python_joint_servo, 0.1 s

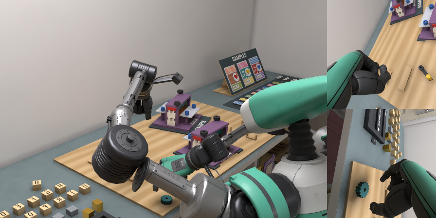R joints 112 9 -88 115 48 -77 28, 450 152 884, 54 -18 -82, 32 95 0, 32, tips 15 15 125, 15 79 125, 6 44 74, -10 40 66, -21 39 60. L joints 152 50 -109 98 106 -68 22, 578 160 1052, 0 1 -100, -91 42 0, 0, tips 34 -65 102, 21 -42 64, 6 -40 64, -10 -37 58, -22 -37 54. Torso joints 122. Base. Camera -420 806 1566, 75 -55 -37, -58 -81 2
right.servo_j([1.954, 0.162, -1.538, 2.014, 0.833, -1.338, 0.495])
right.gripper.move(0.032)
right.move_thumb(0.015, 0.015, 0.125)
right.move_index(0.015, 0.079, 0.125)
right.move_middle(0.006, 0.044, 0.074)
right.move_ring(-0.010, 0.040, 0.066)
right.move_little(-0.021, 0.039, 0.060)
left.servo_j([2.652, 0.871, -1.906, 1.703, 1.847, -1.183, 0.389])
left.gripper.move(0.000)
left.move_thumb(0.034, -0.065, 0.102)
left.move_index(0.021, -0.042, 0.064)
left.move_middle(0.006, -0.040, 0.064)
left.move_ring(-0.010, -0.037, 0.058)
left.move_little(-0.022, -0.037, 0.054)
torso.move(0.122)
base.move(0.000, 0.000, 0.000)

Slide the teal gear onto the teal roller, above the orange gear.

right.servo_j([1.928, 0.165, -1.567, 2.021, 0.793, -1.323, 0.509])
right.move_thumb(0.015, 0.014, 0.125)
right.move_index(0.016, 0.079, 0.125)
right.move_middle(0.006, 0.044, 0.075)
right.move_little(-0.021, 0.039, 0.059)
left.move_thumb(0.035, -0.065, 0.102)
left.move_middle(0.006, -0.040, 0.063)
left.move_ring(-0.010, -0.038, 0.058)
